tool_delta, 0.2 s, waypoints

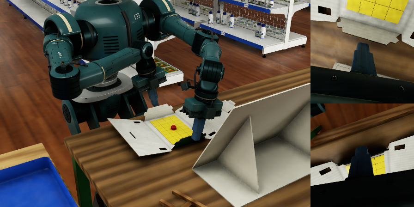R -16 616 1234, 18 98 9, 87 -20 44, 0. L 111 617 999, -19 98 -9, 87 21 44, 0. Base. Camera 665, -1 45 89, 100 2 0

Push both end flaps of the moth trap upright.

R496500502500499500500 L504500501500502500500 B500500500
